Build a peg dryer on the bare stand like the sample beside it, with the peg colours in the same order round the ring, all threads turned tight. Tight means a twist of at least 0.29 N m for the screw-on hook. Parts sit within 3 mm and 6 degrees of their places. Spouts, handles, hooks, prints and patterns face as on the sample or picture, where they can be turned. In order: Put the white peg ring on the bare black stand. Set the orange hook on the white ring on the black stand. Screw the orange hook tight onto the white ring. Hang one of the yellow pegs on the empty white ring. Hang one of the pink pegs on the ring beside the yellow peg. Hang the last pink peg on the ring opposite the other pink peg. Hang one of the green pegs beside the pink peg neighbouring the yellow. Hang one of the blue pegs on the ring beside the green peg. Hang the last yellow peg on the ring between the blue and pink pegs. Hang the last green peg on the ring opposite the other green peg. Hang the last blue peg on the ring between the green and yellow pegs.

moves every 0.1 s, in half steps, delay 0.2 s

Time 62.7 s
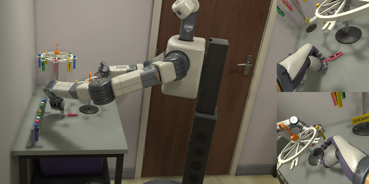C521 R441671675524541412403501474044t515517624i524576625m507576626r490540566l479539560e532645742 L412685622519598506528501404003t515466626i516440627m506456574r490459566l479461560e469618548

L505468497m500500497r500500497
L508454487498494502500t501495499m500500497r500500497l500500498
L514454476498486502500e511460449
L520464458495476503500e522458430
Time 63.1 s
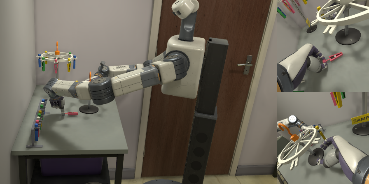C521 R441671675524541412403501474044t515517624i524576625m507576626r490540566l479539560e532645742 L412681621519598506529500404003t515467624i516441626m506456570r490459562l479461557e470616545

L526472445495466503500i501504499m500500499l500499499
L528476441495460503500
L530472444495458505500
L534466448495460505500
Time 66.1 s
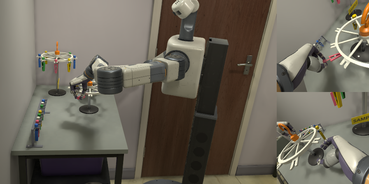C521 R441671675524541412403501474044t515517624i524576625m507576626r490540566l479539560e532645742 L435651612500600500598500478003t515467624i516441626m506456569r490459561l479460555e478596525

L505474521
L505476523
L505478525
L504480527
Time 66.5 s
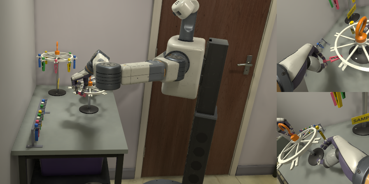C521 R441671675524541412403501474044t515517624i524576625m507576626r490540566l479539560e532645742 L435647615499600500598501478003t515467624i516441626m506456569r490459561l479460555e476593528

L506486529
L508490531
L508494531
L508496531
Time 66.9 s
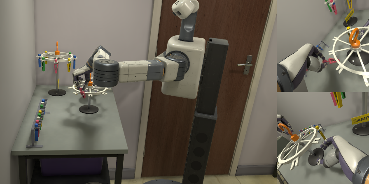C521 R441671675524541412403501474044t515517624i524576625m507576626r490540566l479539560e532645742 L436643621499600500598500478003t515466624i516441626m506456569r490459561l479460555e473592532

L505498525
hold
hold
hold
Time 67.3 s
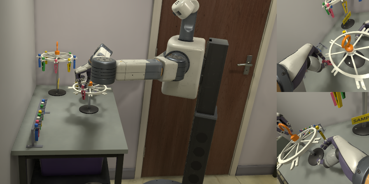C521 R441671675524541412403501474044t515517624i524576625m507576626r490540566l479539560e532645742 L437642626499600500598500478003t515466624i516441626m506456569r490459561l479460555e470592537

L497500481t501494498i500505498m500500499r500499499
L497502465500498500500t501493498i500506498l500500499
L513512451498488502500m500500498r499499498
L535524452496478501500l500500499e514500476
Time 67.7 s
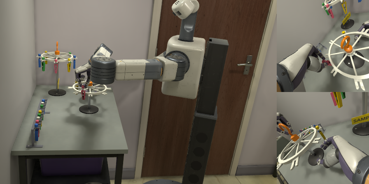C521 R441671675524541412403501474044t515517624i524576625m507576626r490540566l479539560e532645742 L437642623499600500598500479002t516466624i516441625m507456568r490459560l479460555e472592534

L547530466494468503500l500500499e497506504
L545526484491462505500e482508530
L538522505491462507500e470510556
L526518516491464505500
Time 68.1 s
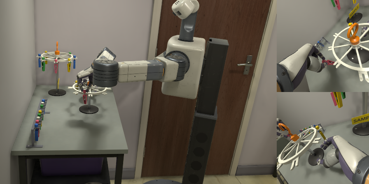C521 R441671675524541412403501474044t515517624i524576625m507576626r490540566l479539560e532644742 L443647616498600497600502494002t516466624i516441625m507456567r490458559l478460554e472593533

L518512519492470503500
L512508516494478501500
L507504509496488501500
hold
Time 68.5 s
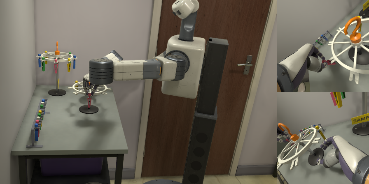C521 R441672675524541412403501474044t515517624i524576625m507576626r490540566l479539560e532645742 L448650618496600491599505516002t516466624i516441625m507456567r490458559l478460554e467595545

hold
hold
hold
hold
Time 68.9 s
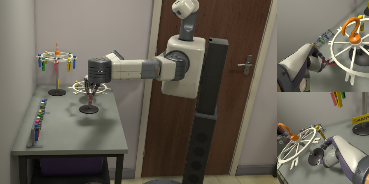C521 R441671675524541412403501474044t515517624i524576625m507576626r490540566l479539560e532645742 L449650619496599490598506519002t516466624i516441625m507456567r490458559l478460554e466595546

L499500508494504499500e494490513
L498502514488506496500e492480529
L497504520482506496500e486476544
L497504522482506496500e487474547
Re500502500 L497502524e490476541
L495500523e493478533
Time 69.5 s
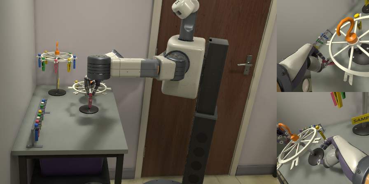C521 R441671675524541412403501474044t515517624i524576625m507576626r490540566l479539560e532645742 L448651621498598480599505515002t516466624i516441625m507456567r490458559l478460554e464591553

L495500522e494482525
L498504518e496484526
L498502512
hold
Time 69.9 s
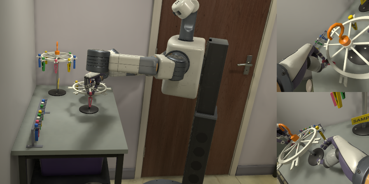C521 R441671675524541412403501474044t515517624i524576625m507576626r490540566l479539560e532645741 L448651626498598479599505514002t516466624i516441625m507456567r490458559l478460554e463587559

hold
hold
R522500499498502502500 Lt501495499i501505499m500500499
R549500499495506503500 L500496500t500498500i500502500
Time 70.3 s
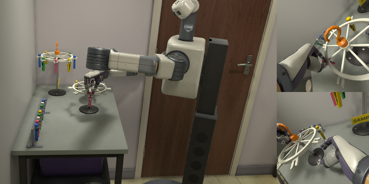C521 R441671675524541412403501474044t515517624i524576625m507576626r490540566l479539560e532645742 L447651626498598479599505514002t516466624i516441625m507456567r490458559l478460554e463587559

R583502498491510505500 L500482500t500501500i500499500m500500501
R606500495489512507500 L499466496t500503500i500497500m500500501
R622500493487512508500e628506540 L484458473506498499500t500505499i499495499
R626500491487514508500 L465460447512498500500t500506500i499494500m500500502r500500502l500501502
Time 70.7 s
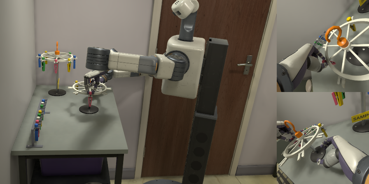C521 R454672674518538409402497480044t515517624i524576625m507576626r490540566l479539560e547647747 L447648626498598479599505514005t515467624i516439626m507456567r490458559l478460554e463585559

R626500491487514508500 L449476420512498500500t500503500m500501504l501501504
R626502491487514508500 L440490409510500499500i500498500l501501504e541500395
R628502494486512510500 L437502404506500499500m500501504r500500502l501500503e546500399
R628502496486512510500 L435506404506500501500m500500502r500500502
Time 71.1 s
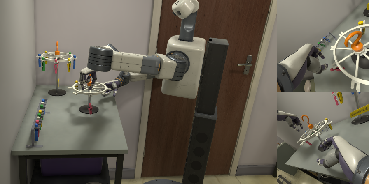C521 R478671673507531405401490490044t515517624i524576625m507576626r490540566l479539560e573647752 L439643613499599486599503515012t515472624i515434626m507457571r490458561l478461557e468584541

R624502493487512508500 L435508404504498501500m500500502r500500502l500500502
R614500494487512506500 L435508404504498501500m499499502r500500502
R596502493489510507500 L433510404504500499500
R569502498491508505500e588498446 L435512404506500501500r500500501e544510444
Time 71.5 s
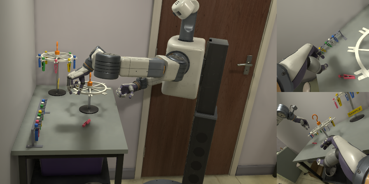C521 R499671672498525403401484498044t515517624i524576625m507576626r490540566l479539560e600645747 L428644597499599489599502516011t515472624i515434625m507457573r490458563l478461559e478586525

R539502497e552502463 L435514404506498501500r500501501e541508453
Re521502483 L434516406506498501500e536508461
L432522408506500501500r500501501e531514468
L434528410506500501500e521514479
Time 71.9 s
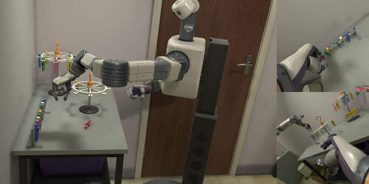C521 R511671671492520402402482504044t515517624i524576625m507576626r490540566l479539560e613645740 L415646579500600493599501517012t515472624i515434625m506456574r490459565l478461560e486588516

L437536414508498501500
L446544426510498499500
L461548448
L478548473
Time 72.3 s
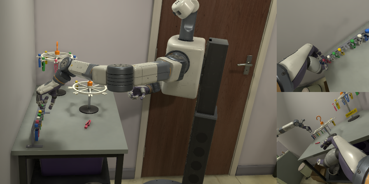C521 R511671671493520402402482504044t515517624i524576625m507576626r490540566l479539560e612645740 L403652562500600497599500517012t515472624i515434625m506456574r490460566l478461560e489591512

L491542491
L498534498
L500520500
L500508500
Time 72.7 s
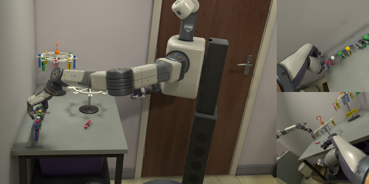C521 R511671671493520402402482503044t515517624i524576625m507576626r490540566l479539560e612645740 L399661557501600500599500517012t515472624i515434625m506456574r490460566l478461560e488594513

L500502500
hold
hold
Lt499496500i500505500
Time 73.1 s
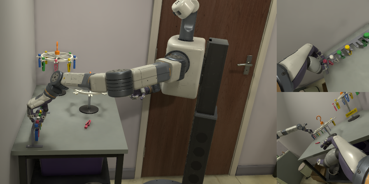C521 R511671671493520402402482503044t515517624i524576625m507576626r490540566l479539560e612645740 L399663557500600500598500517011t515472624i515434625m506456574r490460566l478461560e488595513

hold
Lt499496500i500505500
Lt500496500i500505500
Lt500496500i500505500
Lt501500500i500502500
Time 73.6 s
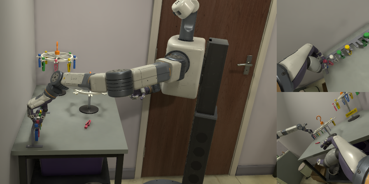C521 R511671671493520402402482503044t515517624i524576625m507576626r490540566l479539560e612645740 L399663557500600500598500517004t515467624i515439626m506456574r490460566l478461560e488595513

Lt501496499i501505498m500500499r500500499l501500499
Lt501494498i501506497m500500497r500500497l501500497
L506498501t500492498i501507498
L518494504m500500497r500500497l501500497
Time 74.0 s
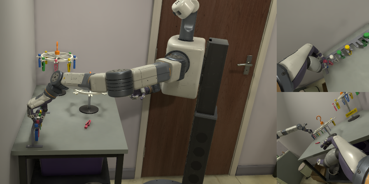C521 R511671671493520402402482503044t515517624i524576625m507576626r490540566l479539560e612645740 L399663557500600500598500517003t515467624i516441625m506456573r490460564l479461559e488595513

L531490508502502500500m500500497r500500497l500500498
L540488516502504500500t501493498i501507498m500500497l500500498
L537478538500512500500
Re502500500 L521462566500522500500m500500497r500499498l500499498e493482507
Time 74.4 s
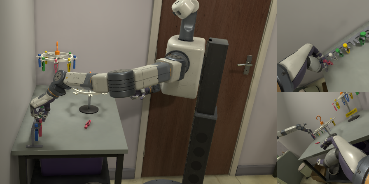C521 R511671671493520402402482503044t515517624i524576625m507576626r490540566l479539560e612645740 L405661559500600500599500516003t515466624i516441626m506456569r490460560l479461555e491594511

L507448592500532500500
L500440603500538500500
L501442607500540500500
L501444609500538500500
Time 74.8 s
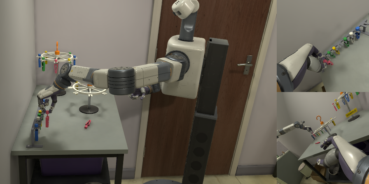C521 R511671671493520402402482503044t515517624i524576625m507576626r490540566l479539560e612645740 L406653574500600500600500498003t515466624i516441626m506456567r490459559l478460554e488591513

L503450611500534500500e459476545
L502454613500532500500e456474552
L504456616502530500500e455476558
L506460616502530498500e457478563
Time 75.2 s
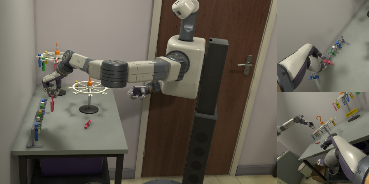C521 R511671671493520402402482503044t515517624i524576625m507576626r490540566l479539560e612645740 L407642598500600500596500472003t515466624i516441626m506456567r490459559l478460553e480587522

L506462616502528500500
L506466616500528500500
L506466618500526500500
L508468618500526500500
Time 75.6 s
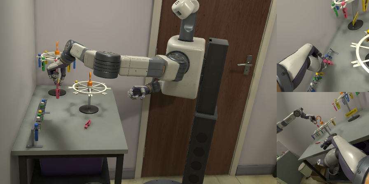C521 R511671671493520402402482503044t515517624i524576625m507576626r490540566l479539560e612645740 L408634620500600500589500454003t515466624i516441626m506456567r490459559l478460553e472583534

L508470618500524500500e468484582
L510472618500526500500e472484587
L512476619502526500500e475488589
L518484620502530500500
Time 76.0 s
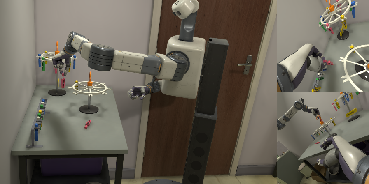C521 R511671671493520402402482503044t515517624i524576625m507576626r490540566l479539560e612645740 L409629640500600500581500441003t515466624i516441626m506456567r490459559l478460553e465580551

L524492616502532500500
L534504616500538502500
L542516607500540502500
L549532594500542500500e493526568
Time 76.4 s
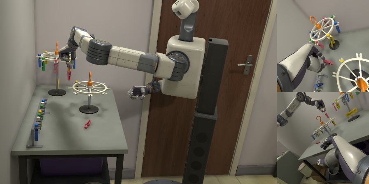C521 R511671671493520402402482503044t515517624i524576625m507576626r490540566l479539560e612645740 L415628666500600500564500423003t515466624i516441626m506456567r490459559l478460553e462581568

L556542575502542500500e495528548
R500500500 L562556559502542500500
L564564545502542500500
L562564533500538500500
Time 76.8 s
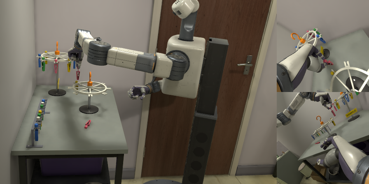C521 R511671671493520402402482503044t515517624i524576625m507576626r490540566l479539560e612645740 L426637680500600500540500408003t515466624i516441626m506456567r490459559l478460553e461587579

L556562518500532500500
L547554509500526500500
L534540505500520500500
L516520502
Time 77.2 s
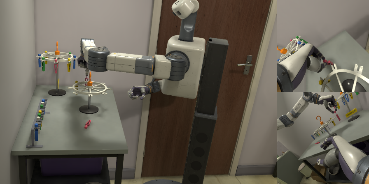C521 R511671671493520402402482503044t515517624i524576625m507576626r490540566l479539560e612645740 L435647683500600500522500402003t515466624i516441626m506456567r490459559l478460553e461596580

hold
hold
hold
L500498488498500498500
L499498478496502497500
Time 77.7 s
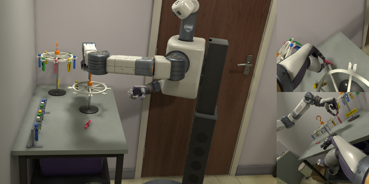C521 R511671671493520402402482503044t515517624i524576625m507576626r490540566l479539560e612645740 L437649684500600500517500401003t515466624i516441626m506456567r490459559l478460553e461597580

L502498472496502497500e499490480
L504500472
L503502476
L503506480
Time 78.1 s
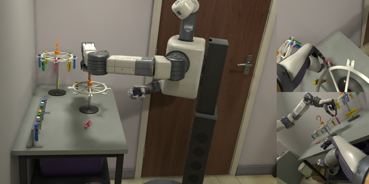C521 R511671671493520402402482503044t515517624i524576625m507576626r490540566l479539560e612645740 L438649679501600498516498401003t515466624i516441626m506456567r490459559l478460553e461596577

hold
L501502496
hold
hold
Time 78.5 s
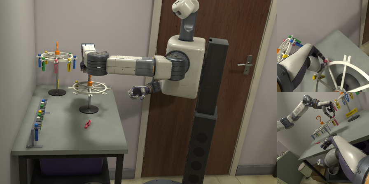C521 R511671671493520402402482503044t515517624i524576625m507576626r490540566l479539560e612645740 L438650677501600498516498401003t515466624i516441626m506456567r490459559l478460553e461596574

Lt500497499i500503499
Lt499500500i500501500
Lt500502500i500498500
Lt500504500i499496500
Lt500507500i499492500m500500502r500500502l500500501
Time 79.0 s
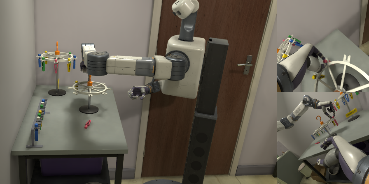C521 R511671671493520402402482503044t515517624i524576625m507576626r490540566l479539560e612645740 L438650676501600498516498401006t514469625i516440626m506456567r490459559l478460553e461596574

Lt500505500l501501503
Lt501502500i500496500m500500502l501502503
Lm500500502r500500502l501502503
Lm500500502r500500502l500500502
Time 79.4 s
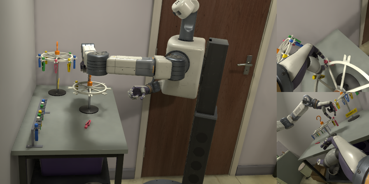C521 R511671671493520402402482503044t515517624i524576625m507576626r490540566l479539560e612645740 L438650676501600498516498401014t514474624i515433626m506456569r490459561l479461556e461596574

Lm500500502r500500502l500500502
L500490500m500500502r500500502
L498470498500498500500m500500502r500500502l500500502
L486454484502490498500m500500502r500500502
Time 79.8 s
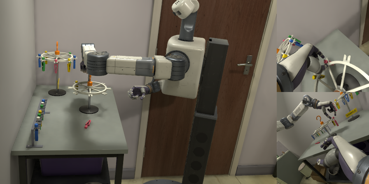C521 R511671671493520402402482503044t515517624i524576625m507576626r490540566l479539560e612645740 L438649676501600498516498401014t515473624i515433626m506456571r490459564l479462559e461596574

L463446459507478495500m500500502r500500502
L444448436509468491500
L436454420512464488500e508480430
L443466413512462488500
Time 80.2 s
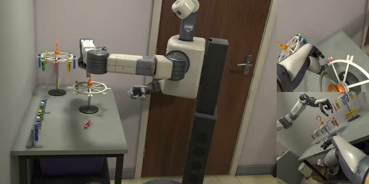C521 R511671671493520402402482503044t515517624i524576625m507576626r490540566l479539560e612645740 L432640670504600502528501404014t515473624i515433626m506456573r490459566l478461560e461593568

L459478405514460490500
L478494396514460490500
L496510384512460488500
L511522380512462488500
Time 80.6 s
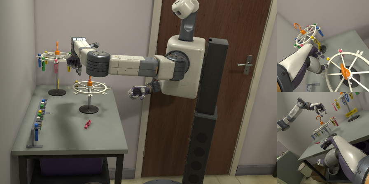C521 R511671671493520402402482504044t515517624i524576625m507576626r490540566l479539560e612645740 L424635653510599512552506415014t515473624i515433626m506456574r490459566l478461560e465591550

L523532380512462490500e561510381
L532538385511466491500
L536544388509466491500
L538552390510466489500
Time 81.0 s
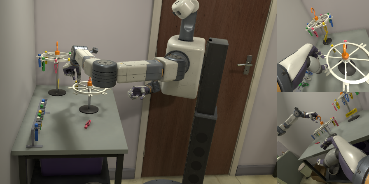C521 R511671671493520402402482503044t515517624i524576625m507576626r490540566l479539560e612645740 L428640630512597523572508431014t515473624i515433626m506456574r490459566l478461560e476594528

L539558392510464489500
L540566399512464490500
L543574407512464490500
L544584419512462488500
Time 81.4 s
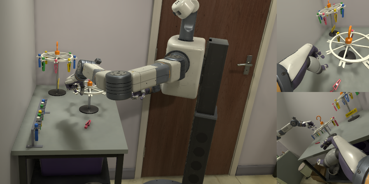C521 R511671671493520402402482503044t515517624i524576625m507576626r490540566l479539560e612645740 L436653607511593534588506454014t515473624i515433626m506456574r490459566l478461560e492598510

L546594430512460488500
L543598441512462490500
L539596451512466490500
L529582468509474493500
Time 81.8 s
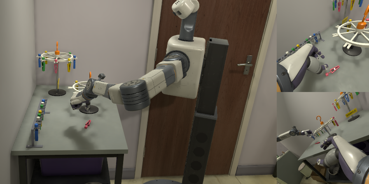C521 R511671671493520402402482503044t515517624i524576625m507576626r490540566l479539560e612645740 L445670595508589544597502478014t515473624i515433626m506456574r490459566l478461560e505602501

L518568486505484495500
L508550501
L501542508e482516512
L501530510
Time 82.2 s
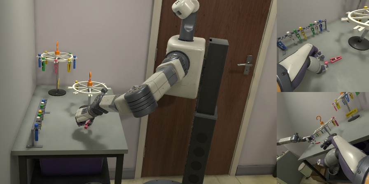C521 R511671671493520402402482503044t515517624i524576625m507576626r490540566l479539560e612645740 L448682592507588548599499487014t515473624i515433626m506456574r490459566l478461560e508606501

hold
hold
hold
L498500498t500495500i500506500
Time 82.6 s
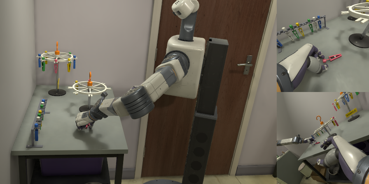C521 R511671671493520402402482503044t515517624i524576625m507576626r490540566l479539560e612645740 L448686593507588548599500487014t515473624i515433626m506456574r490459566l478461560e506608502

L497500495
Lt499495500i500507500
L499498496t500495500i501507500
L499484494t500496500i501507500
L497468492t500499499i500503499
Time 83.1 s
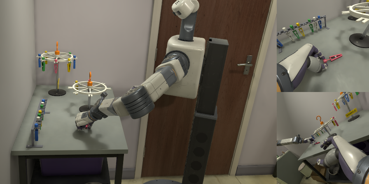C521 R511671671493520402402482503044t515517624i524576625m507576626r490540566l479539560e612645740 L448686593507588548599500487005t515468625i515440626m506456574r490459566l478461560e506607502

L495448491496500501500t501496498i501506497m500501499r500500499l501499499
L489436492492502503500t501495498i501505498m500501497r500500497l501500497
L475418503479504503500t501493499i501505499m500500497
L460406513469506506500t500494499m500500497r500500497l500500497
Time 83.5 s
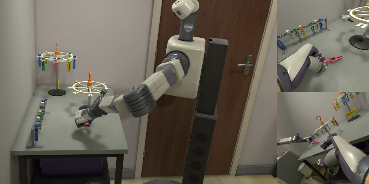C521 R511671671493520402402482503044t515517624i524576625m507576626r490540566l479539560e612645740 L447679591506588546599500487004t515468624i516442625m506456573r490459565l479461559e508603500

L448400523461508507500
L444406528459508506500e425478544
L451422534459508506500i501506498m500500498r500499499l500499499
L461440535461506507500
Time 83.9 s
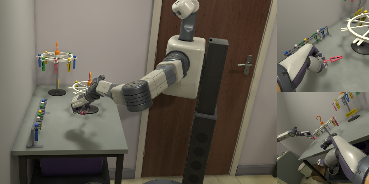C521 R511671671493520402402482503044t515517624i524576625m507576626r490540566l479539560e612645740 L439661593504596527599501483003t515467624i516442626m506456570r490459562l479461556e499600505

L478464529469504506500
L487478520477504505500
L497490510488502502500
L499496504
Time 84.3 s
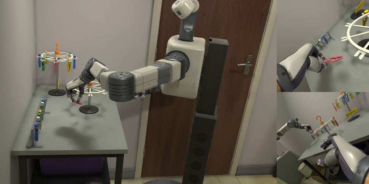C521 R511671671493520402402482503044t515517624i524576625m507576626r490540566l479539560e612645740 L432651598500600502598500479003t515467624i516442626m506456568r490459561l479460555e487597514

hold
hold
hold
L500502500
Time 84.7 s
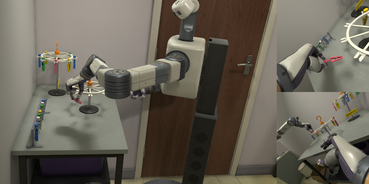C521 R511671671493520402402482503044t515517624i524576625m507576626r490540566l479539560e612645740 L432650599500600500598500479003t515467624i516442626m506456568r490459561l479460555e486597515

hold
L500502500
hold
Lt502495499
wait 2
L503498519
L509496538
